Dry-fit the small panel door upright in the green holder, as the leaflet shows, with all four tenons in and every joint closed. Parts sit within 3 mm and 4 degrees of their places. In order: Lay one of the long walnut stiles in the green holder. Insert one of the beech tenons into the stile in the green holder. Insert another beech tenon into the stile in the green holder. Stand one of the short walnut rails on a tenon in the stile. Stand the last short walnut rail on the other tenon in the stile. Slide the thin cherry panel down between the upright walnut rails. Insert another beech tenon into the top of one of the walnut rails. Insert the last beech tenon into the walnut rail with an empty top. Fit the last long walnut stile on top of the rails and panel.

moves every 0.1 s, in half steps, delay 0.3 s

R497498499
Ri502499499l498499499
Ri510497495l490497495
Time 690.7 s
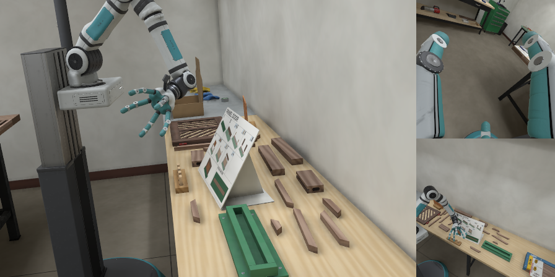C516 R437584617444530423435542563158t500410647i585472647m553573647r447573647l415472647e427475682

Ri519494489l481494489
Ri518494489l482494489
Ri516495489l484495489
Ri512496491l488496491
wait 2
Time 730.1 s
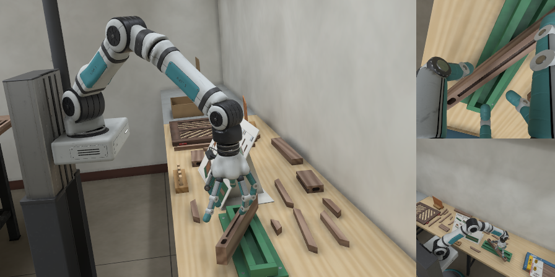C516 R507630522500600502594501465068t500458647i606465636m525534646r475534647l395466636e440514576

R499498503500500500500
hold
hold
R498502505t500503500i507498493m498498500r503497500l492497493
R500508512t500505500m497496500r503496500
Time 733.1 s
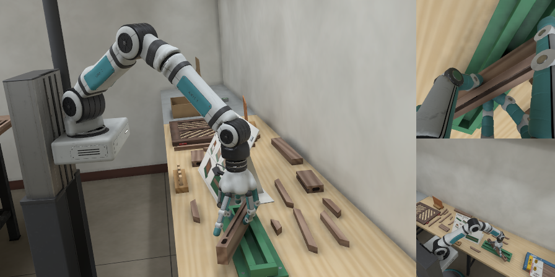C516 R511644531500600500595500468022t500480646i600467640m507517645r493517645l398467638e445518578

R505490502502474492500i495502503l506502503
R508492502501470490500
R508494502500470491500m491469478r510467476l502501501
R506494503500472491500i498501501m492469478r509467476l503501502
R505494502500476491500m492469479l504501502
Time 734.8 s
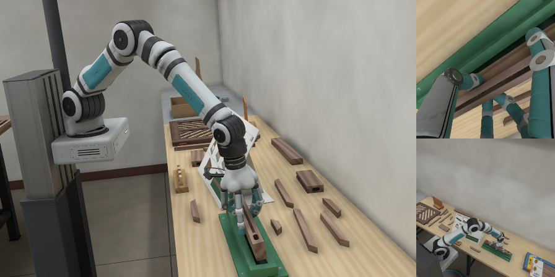C516 R516642532513599504598486511022t500480646i590471645m508516645r492516645l411471645e443517577

R494502501
R494498501501500502500i500500499m498469481
R499500503499498507500
R505502502498498513500t500539468m499469481r502466479
R508500498497500515500
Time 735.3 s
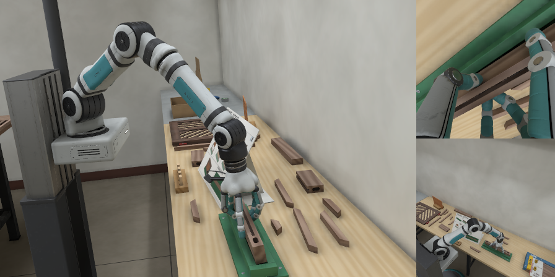C516 R516644532512599503599488512022t500479646i589471645m508516644r492516645l411471645e444518577

R507500496499500514500m500469482r501466479
R505502497497500511500
R503504501494500506500
R501506502494500501500i500500501m501468481r499465479
R498508501
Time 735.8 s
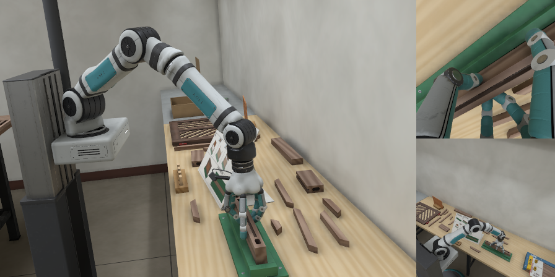C516 R517645531501600502599498513022t500479646i589471645m508516645r492516645l411471645e448522577

R496508502
R498508501
R498508501t500539467m502468482r499466480
R498508501500500500500
R498506501
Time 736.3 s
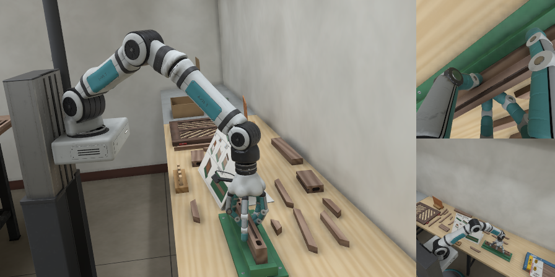C516 R517648532499600499599501512022t500479646i590471645m509516645r491516645l411471645e450524578

R498508501
R498508501
R498506501
R498504501
hold
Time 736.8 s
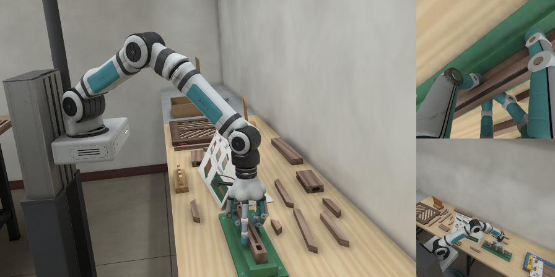C516 R517651532498600499599502512022t500479646i590471645m509516645r491516645l411471645e451526577

R498496501
hold
hold
hold
hold
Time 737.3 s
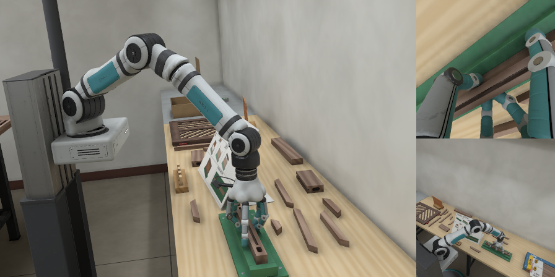C516 R517651532498600499599502512022t500479646i590471645m509516645r491516645l411471645e451526577

hold
R496496502t500536471i500500499m499471483r502469482
R497494504t500519490m500486494r499485494
R497482504t500499500i501500500m500500501r500499500
R497466504i501500500m501500500r499500500
R495448512498502496500t500500499m501501500r499501500
R493434524495502491500t500501499
R488430545491504484500t500497500i507498496m503503500r496504500l492498496
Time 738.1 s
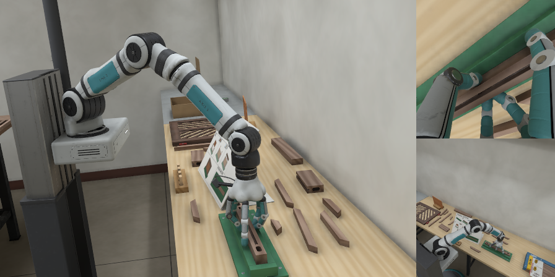C516 R517650532499600499599502512025t500477647i590471645m509517645r492517646l411471645e450524578

R484430562489506481500t500495501i513496492m506505501r494506501l485495491
R480436575488508475500i513496492r494505501l484495490
R476444584490508469500i513496491l486495490
R471452592492508468500i511496491m502502501l490497493
R468458591493508467500t500499500i509497493l493498494
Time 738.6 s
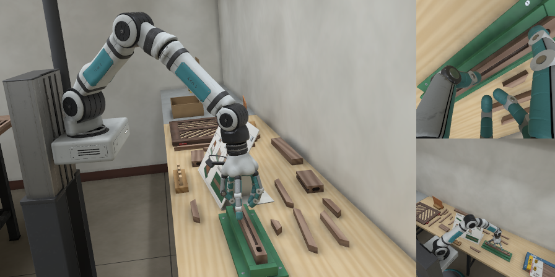C516 R515632542511599491599489509033t500474646i598468641m513520645r487521646l401468640e438504590

R466466592495508466500i506498495r499500500
R463470594499508469500l498499498
R461476595502506474500m501500500l498499498
R459480596506504483500
R457484597511504496500l498499498
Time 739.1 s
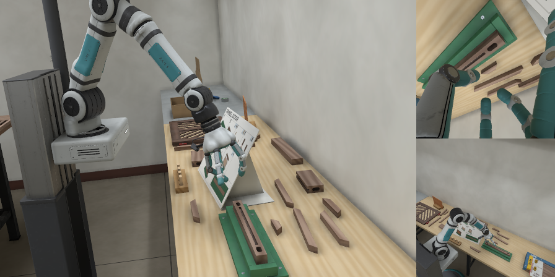C516 R508621567540590482591460503039t500472647i612463630m516522647r484522647l391465633e418488607

R457488597516504507500
R455494596517504518500
R454498594517502527500
R451504593516502532500
R449510590516502532500
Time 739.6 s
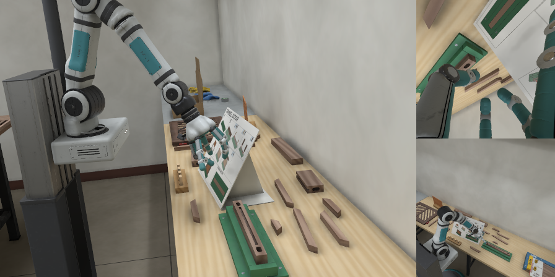C516 R497616593545588488588454494040t500472647i612463630m516522647r484522647l387463629e404482616

R445516587512500530500
R444520585509498529500
R442528582506494527500
R440536578504488523500
R440546574502482520500
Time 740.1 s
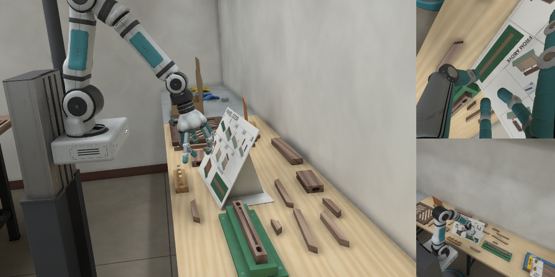C516 R482619618520598498597480489040t500472647i612463630m516522647r484522647l387463629e402482620

R444552568499478514500
R453554556500478512500
R460552543500480509500
R473540526501486506500
R483526514502492504500
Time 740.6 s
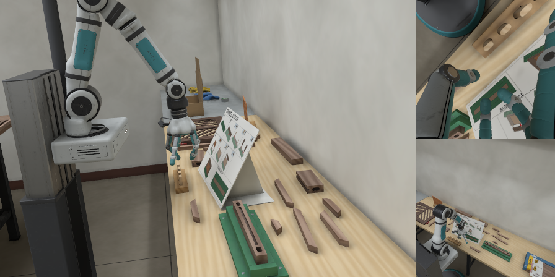C516 R466631638504600499600496502040t500472647i612463630m516522647r484522647l387463629e410484626

R492512507
hold
hold
hold
hold
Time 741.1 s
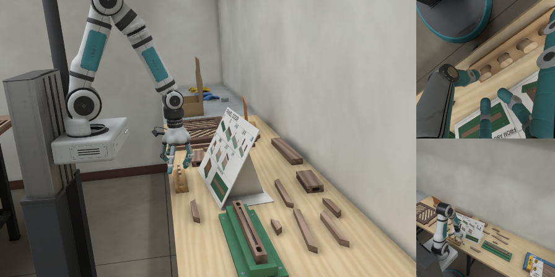C516 R461639644499600500599501511040t500472647i612464630m516522647r484522647l387463629e416486630

hold
R500498496
R501500493
hold
hold
hold
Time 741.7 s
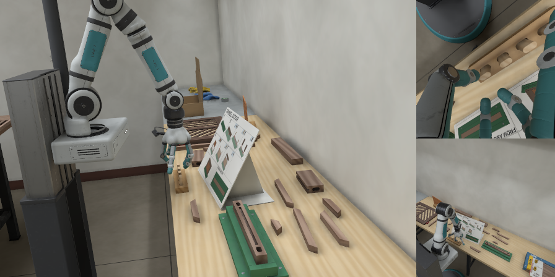C516 R461639643499600500599500511040t500472647i612464630m516522647r484522647l387463629e416486629

R499504498t500503500m498498500r502497500
R499512498t500505500m497496500r503496500
R499524498499498498500t500505500r503496500
R500532500t500505500m497496500r503496500
R500536500500498500500t500505500m497496500r503496500
R501534497t500505500m497496500r503496500
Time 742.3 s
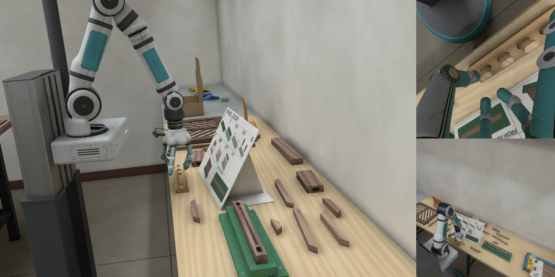C516 R461641643500600500599500511033t500475647i612464630m515520647r485520647l387463629e420488630

R498528496t500505500m497496500r503495500
R498520496t500505500m497496500r503495500
R497512499t500505500m497496500r504495500
R499504498t500505500m497495500r504495500
R499500498t500505500m497495500r504495500
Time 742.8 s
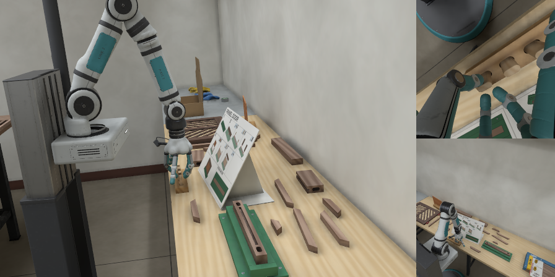C516 R462650643500600499599500513019t500483647i612464630m511515647r489514647l387463629e429492633

Rt500502499m499499499r502498499
R497500499t500517489i499500501m491488491r509487490l502501502
Rt500531475i496501503m483477479r516476478l504502504
Rt500538464i493502506m479471470r521470468l507503506
Rm481471471l507502506
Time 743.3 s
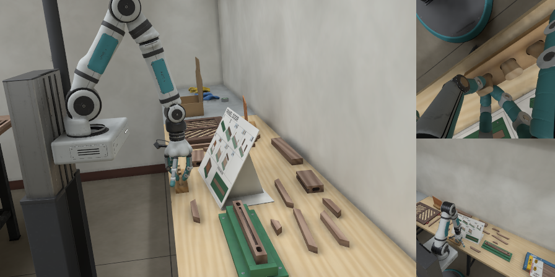C516 R462651643500600500599500513011t500486648i612464630m508511648r493511648l387463629e430493633

Rt500536466i494502505r519470469l506502505
Rt500536467i494502505l506502505
Ri494502505r519469470l506502505
R499494498
R499486498
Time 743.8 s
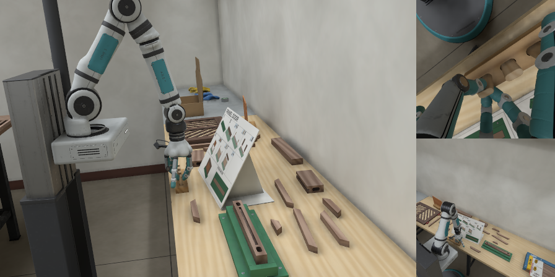C516 R462652643500600500599500513007t500489645i605466636m506510646r495510646l395466636e430493634

R498476496
R500464496
R503448494501502497500r518468469
R509432488501504497500
R517418477501508497500
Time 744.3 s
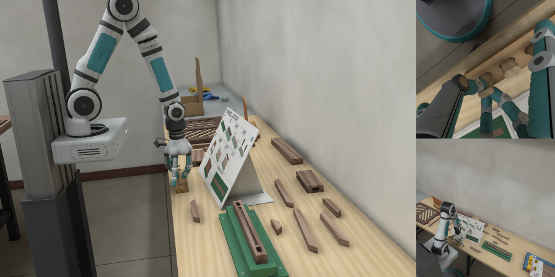C516 R462648643500600500599500513007t500489645i600467640m506510646r495510646l400468640e425490632

R527410469502512495500m483470472
R535408460501514493500
R542412452501516490500
R546420443500514484500
R549428436499510478500
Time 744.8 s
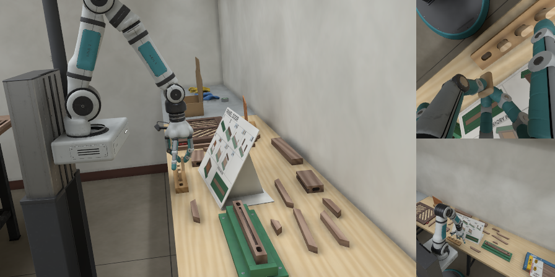C516 R467628638504600501600496506007t500489645i600467640m506510646r495510646l400468640e404482624

R550440434498504471500
R549450432495500466500
R546462431492496465500r517467469
R546474431490496465500
R547486428489496467500
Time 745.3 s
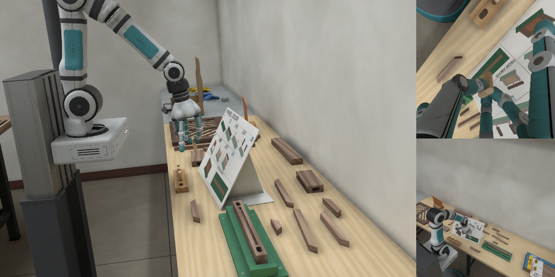C516 R481608622524597500597476497007t500489645i600467640m506510646r495510646l400468640e388480620

R546496427486496475500
R546508422487496489500
R547518419489496504500
R547528419492494518500
R543536421498494529500
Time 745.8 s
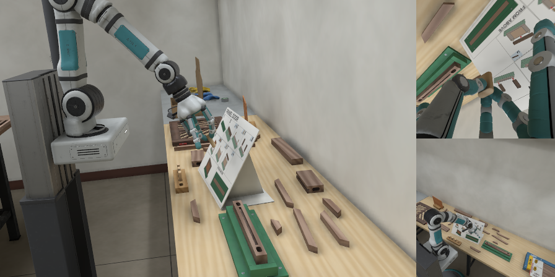C516 R494603603549587492587452504007t500489645i600467640m506510646r494510646l400468640e391480619

R540548423502494533500t500535468m484469472r516467469
R537556427503492535500
R533568432505492534500
R527576437506494528500
R519578448505494522500
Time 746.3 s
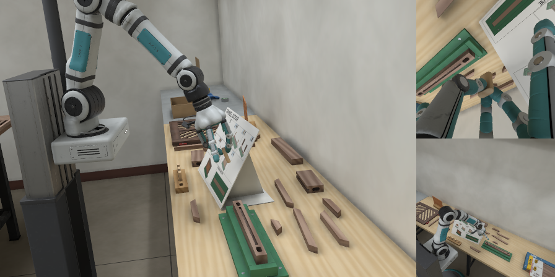C516 R506613582529596493595472511007t500489645i600467640m506510646r494510646l400468640e419487609

R514570463505494518500
R508550477504498511500
R504530486503500505500
R502512495
hold
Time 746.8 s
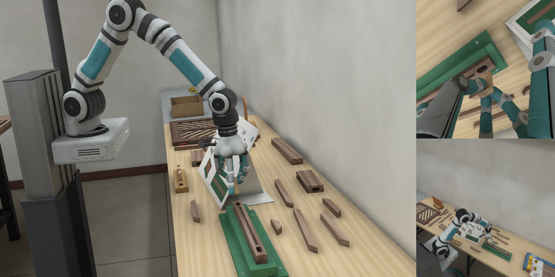C516 R512633568506600500599494516006t500489645i600467640m506510646r494509646l400468640e440502597

R498498501m485470473r515467469
hold
hold
hold
hold
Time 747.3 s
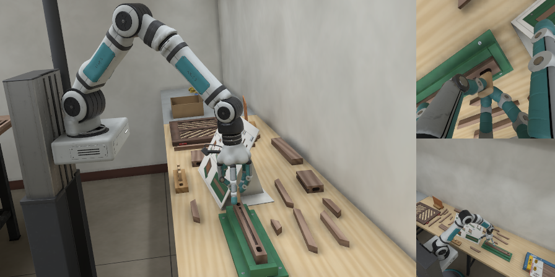C516 R512636567504600500599496516006t500489645i600467640m506510646r494509646l400468640e441504596

R496498502
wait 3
R500498500498500501500m486470474r515466469
R500500500496500502500
R500504500497500504500
R498508501
R498510501498500501500
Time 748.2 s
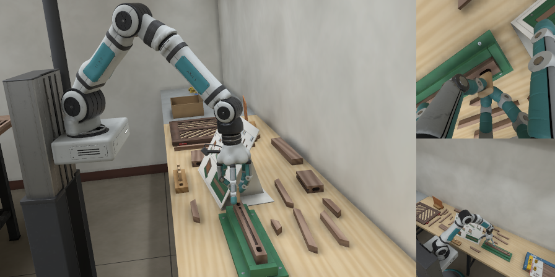C516 R512636567504600500599496516007t500489645i600467640m506510646r494509646l400468640e441504597

R498510501
R498510501
R497510499
R497510499
R497514499m487470474r514466469
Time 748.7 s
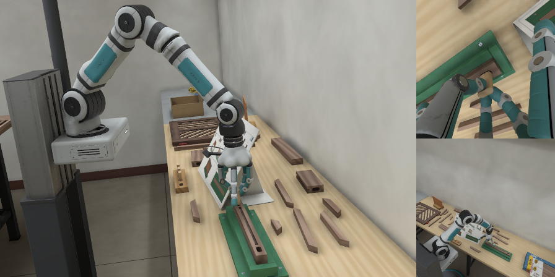C516 R512639567502600498599498516007t500489646i600467640m506510646r494509646l400468640e443506596

R497518499
R497520499
R496520500
R496526500t500536467m481472472r520471470
R496530500
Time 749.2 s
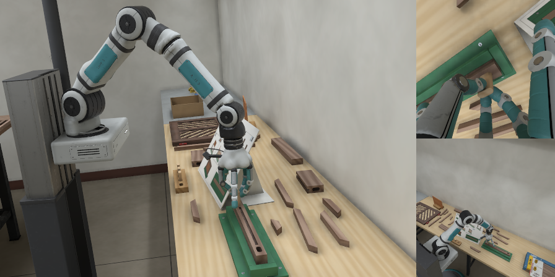C516 R513640567503600498599498516006t500489645i600467640m506510645r494509646l400468640e444506596

R496530502
R496530502
R496532500
R494534501
R495536503
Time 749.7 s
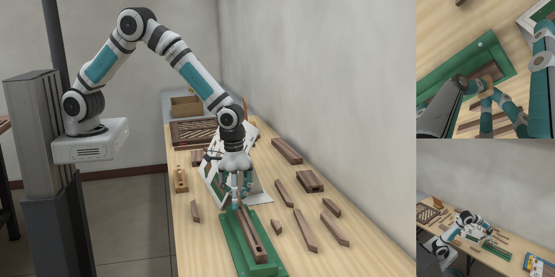C516 R513642567503600498599497516006t500490644i600467640m505511645r495510646l400468640e445508596

R496540502
R496540502
R498536501
R496526500
R496528500
